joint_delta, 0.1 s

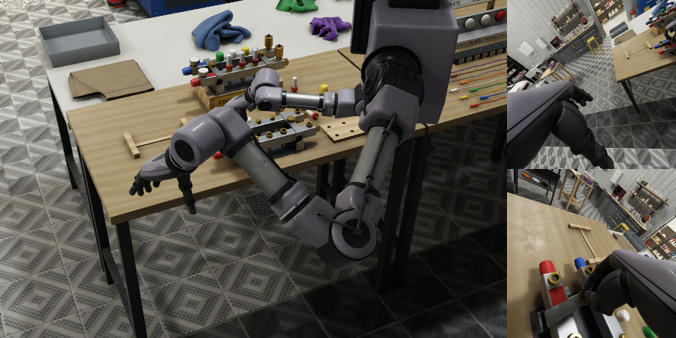R joints -6 12 100 -4 -60 28, 453 -372 101, 1 0 -100, 93 -37 1, 3, tips 15 41 121, 21 57 124, 5 61 124, -12 43 55, -28 40 51. L joints 23 63 119 80 -86 -3, 481 400 459, 0 0 -100, -82 57 0, 96, tips 15 12 123, 26 -105 124, 5 -106 125, -16 -106 122, -40 -102 103. Torso joints 704. Base. Camera 202 1416 1335, 8 -79 -61, -99 -10 -1

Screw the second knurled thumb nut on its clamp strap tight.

R510463471396476617497t501506498i500495498m500495497r500499500l500500500 L498503501502503501500t500500500 B500500500
